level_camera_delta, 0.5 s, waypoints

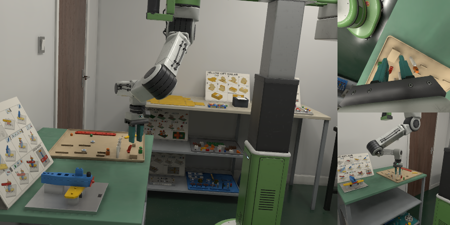R -114 436 1539, 0 100 0, -74 0 -68, 31. Base. Camera 528, 1 20 98, 100 -7 0

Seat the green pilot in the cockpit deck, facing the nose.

R520522575500517500500 B500500500
